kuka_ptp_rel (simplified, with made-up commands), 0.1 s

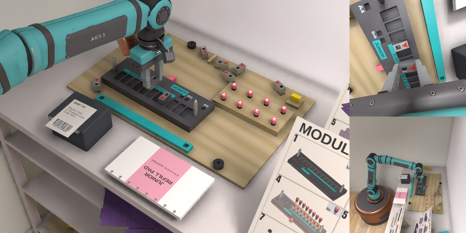R joints 8 12 90 0 78 -87, 769 -98 914, 0 1 -100, -98 18 0, 34. Camera -62 -721 1820, 59 39 -71, 55 -84 -1

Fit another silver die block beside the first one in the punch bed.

PTP_REL {A1 0.30, A2 0.11, A3 0.18, A4 0.33, A5 -0.34, A6 -0.97}
GRIP(26.3)
